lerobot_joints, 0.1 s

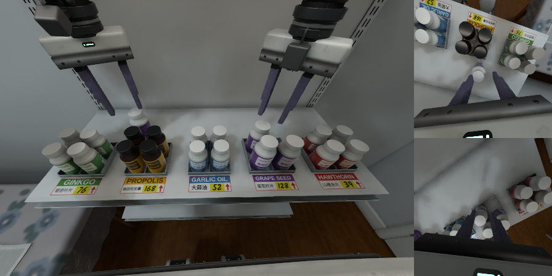R joints 137 39 -119 101 126 -87 94, 424 -189 127, 0 1 -100, -67 -75 -1, 43. L joints 120 39 -99 92 -69 99 76, 474 200 130, 5 2 -100, -39 92 0, 58. Torso joints 343. Base. Head -3 48. Camera 149 -5 350, 67 -4 -74, -6 -100 0
{"right_j1.pos": 137.0, "right_j2.pos": 38.6, "right_j3.pos": -118.7, "right_j4.pos": 101.1, "right_j5.pos": 125.8, "right_j6.pos": -87.3, "right_j7.pos": 94.2, "right_grip.pos": 33, "left_j1.pos": 120.1, "left_j2.pos": 38.8, "left_j3.pos": -99.0, "left_j4.pos": 92.1, "left_j5.pos": -69.1, "left_j6.pos": 98.6, "left_j7.pos": 75.8, "left_grip.pos": 45, "t1.pos": 342.8, "forward.pos": 0.0, "left.pos": 0.0, "turn_left.pos": 0.0, "pan.pos": -3.2, "tilt.pos": 48.0}

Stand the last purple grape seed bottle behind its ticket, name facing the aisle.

{"right_j1.pos": 139.8, "right_j2.pos": 45.0, "right_j3.pos": -120.3, "right_j4.pos": 105.2, "right_j5.pos": 124.6, "right_j6.pos": -89.9, "right_j7.pos": 92.5, "right_grip.pos": 33, "left_j1.pos": 119.0, "left_j2.pos": 36.4, "left_j3.pos": -98.8, "left_j4.pos": 88.2, "left_j5.pos": -67.9, "left_j6.pos": 99.0, "left_j7.pos": 74.8, "left_grip.pos": 45, "t1.pos": 341.9, "forward.pos": -0.2, "left.pos": 0.0, "turn_left.pos": 0.0, "pan.pos": -3.3, "tilt.pos": 48.0}
